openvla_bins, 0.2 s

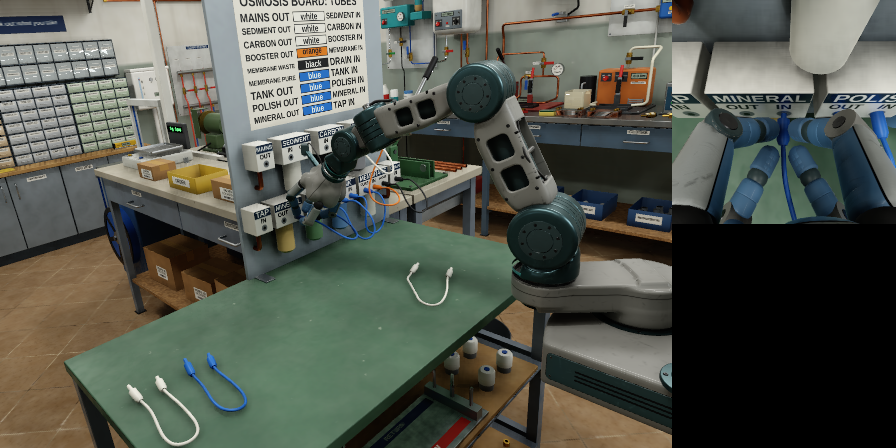R -75 -26 1203, -42 55 72, 90 35 27, 20, tips 0 -19 157, 19 0 157, 0 20 157, -20 0 157. Base. Camera 538, -8 -94 -34

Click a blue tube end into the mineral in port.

128 130 128 131 127 130 32 128 128 128 128 128 128 128 128 128 128 128 128 128 128 128
